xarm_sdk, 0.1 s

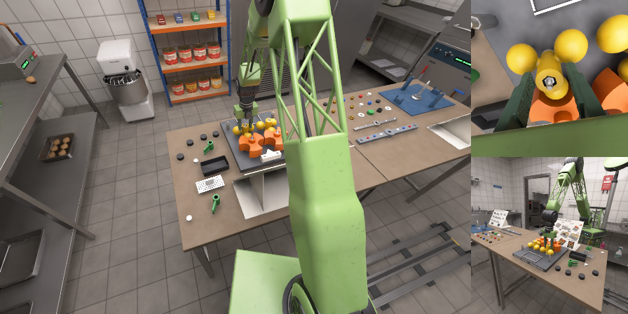R 786 258 90, 0 0 -100, 43 -90 0, 48. Base. Camera 16 205 772, 64 9 -77, 13 -99 0
arm.set_servo_cartesian([786.5, 258.2, 90.5, 179.8, 0.1, 25.7])
arm.set_gripper_position(390)
base.move(0.0, 0.0, 0.0)

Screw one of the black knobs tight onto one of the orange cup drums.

arm.set_servo_cartesian([786.5, 258.2, 101.5, 179.8, 0.1, 25.7])
base.move(-0.1, 0.0, 0.0)
